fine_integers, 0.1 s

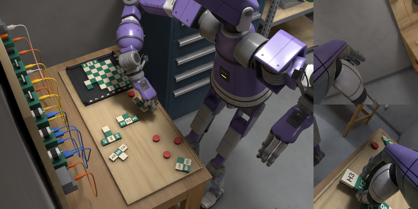R 284 -183 54, 0 2 -100, 1 100 2, 23, tips 15 28 124, 23 65 125, 6 66 125, -10 42 56. L 302 385 433, 0 0 -100, -100 0 0, 96, tips 15 12 123, 21 -106 124, 4 -106 125, -13 -107 122. Base. Camera 914 570 1260, -42 -47 -77, -76 65 2
28417,-18276,5449,158,31377,372,2263,1493,2784,12412,2331,6541,12515,616,6554,12525,-984,4223,5587,30179,38461,43315,22196,-22197,-6,9600,1504,1200,12308,2108,-10567,12423,401,-10620,12530,-1253,-10691,12154,0,0,0

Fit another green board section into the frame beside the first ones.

28180,-19914,5949,2345,31273,366,780,1591,4123,12068,2252,5863,12322,588,5857,12290,-981,4227,5579,30171,38471,43340,22199,-22199,-2,9600,1501,1199,12308,2111,-10567,12423,401,-10620,12530,-1255,-10691,12154,0,-1,-1
